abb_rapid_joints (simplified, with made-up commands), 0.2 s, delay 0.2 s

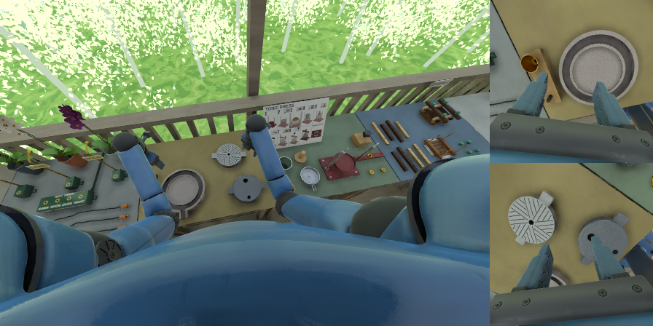R joints -16 16 99 1 -108 -119, 525 -81 1032, 10 5 -99, -69 -71 -11, 58. L joints 23 13 103 0 -107 133, 497 390 1034, 14 5 -99, -41 -91 -10, 67. Torso joints 831. Base. Camera 94 -7 1737, 45 -5 -89, -11 -99 0
T_ROB_R: MoveAbsJ [-16.3,15.7,98.7,1.3,-107.8,-119.1], v10, fine, tool0;
T_ROB_R: g_MoveTo 58.0;
T_ROB_L: MoveAbsJ [23.0,12.8,103.0,0.4,-107.4,132.7], v10, fine, tool0;
T_ROB_L: g_MoveTo 67.1;
Set_torso [831.3];
Set_base [0.0,0.0,0.0];

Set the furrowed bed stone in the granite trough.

T_ROB_R: MoveAbsJ [-15.5,18.4,93.4,2.6,-105.7,-86.5], v150, fine, tool0;
T_ROB_L: MoveAbsJ [18.6,14.7,99.0,1.1,-107.0,128.5], v150, fine, tool0;
T_ROB_L: g_MoveTo 58.0;
Set_base [0.1,-0.1,0.0];
